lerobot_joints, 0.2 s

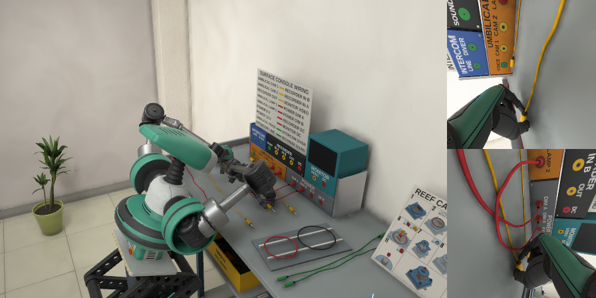R joints 142 6 -114 102 76 -106 72, 531 -64 12, -2 -74 -67, 100 -4 1, 10, tips 14 29 124, 15 65 125, 6 44 75, -10 40 66, -21 39 60. L joints 2 131 12 128 53 -70 54, 543 394 12, 2 74 -67, -100 2 -1, 10, tips 14 -28 125, 15 -62 125, 7 -44 74, -9 -40 66, -21 -39 60. Torso joints 84. Base. Camera -294 -1216 948, 42 80 -43, 89 -46 0
{"right_j1.pos": 141.9, "right_j2.pos": 6.2, "right_j3.pos": -114.4, "right_j4.pos": 102.4, "right_j5.pos": 75.6, "right_j6.pos": -106.1, "right_j7.pos": 72.1, "right_grip.pos": 11, "right_thumb_x.pos": 13.9, "right_thumb_y.pos": 29.0, "right_thumb_z.pos": 124.2, "right_index_x.pos": 14.9, "right_index_y.pos": 65.2, "right_index_z.pos": 125.3, "right_middle_x.pos": 6.3, "right_middle_y.pos": 43.7, "right_middle_z.pos": 74.6, "right_ring_x.pos": -9.8, "right_ring_y.pos": 40.3, "right_ring_z.pos": 66.4, "right_little_x.pos": -21.3, "right_little_y.pos": 39.5, "right_little_z.pos": 59.5, "left_j1.pos": 1.9, "left_j2.pos": 130.9, "left_j3.pos": 12.5, "left_j4.pos": 128.0, "left_j5.pos": 53.1, "left_j6.pos": -70.3, "left_j7.pos": 54.0, "left_grip.pos": 10, "left_thumb_x.pos": 13.6, "left_thumb_y.pos": -28.1, "left_thumb_z.pos": 124.6, "left_index_x.pos": 15.4, "left_index_y.pos": -61.7, "left_index_z.pos": 124.8, "left_middle_x.pos": 6.6, "left_middle_y.pos": -43.6, "left_middle_z.pos": 73.7, "left_ring_x.pos": -9.5, "left_ring_y.pos": -40.4, "left_ring_z.pos": 65.7, "left_little_x.pos": -21.2, "left_little_y.pos": -39.2, "left_little_z.pos": 59.6, "t1.pos": 83.6, "forward.pos": 0.0, "left.pos": 0.0, "turn_left.pos": 0.0}

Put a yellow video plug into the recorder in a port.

{"right_j1.pos": 141.8, "right_j2.pos": 6.3, "right_j3.pos": -114.5, "right_j4.pos": 102.2, "right_j5.pos": 75.6, "right_j6.pos": -105.8, "right_j7.pos": 71.9, "right_grip.pos": 3, "right_thumb_x.pos": 14.9, "right_thumb_y.pos": 34.0, "right_thumb_z.pos": 124.2, "right_index_x.pos": 15.4, "right_index_y.pos": 60.2, "right_index_z.pos": 125.3, "right_middle_x.pos": 6.0, "right_middle_y.pos": 43.7, "right_middle_z.pos": 73.9, "right_ring_x.pos": -9.8, "right_ring_y.pos": 40.3, "right_ring_z.pos": 66.5, "right_little_x.pos": -21.4, "right_little_y.pos": 39.5, "right_little_z.pos": 59.1, "left_j1.pos": 1.7, "left_j2.pos": 130.8, "left_j3.pos": 12.3, "left_j4.pos": 127.7, "left_j5.pos": 53.2, "left_j6.pos": -69.9, "left_j7.pos": 53.8, "left_grip.pos": 3, "left_thumb_x.pos": 14.6, "left_thumb_y.pos": -34.8, "left_thumb_z.pos": 124.6, "left_index_x.pos": 15.4, "left_index_y.pos": -59.1, "left_index_z.pos": 125.8, "left_middle_x.pos": 6.5, "left_middle_y.pos": -43.7, "left_middle_z.pos": 73.9, "left_ring_x.pos": -9.5, "left_ring_y.pos": -40.4, "left_ring_z.pos": 65.7, "left_little_x.pos": -20.7, "left_little_y.pos": -39.5, "left_little_z.pos": 59.3, "t1.pos": 82.7, "forward.pos": 0.2, "left.pos": 0.1, "turn_left.pos": 0.0}
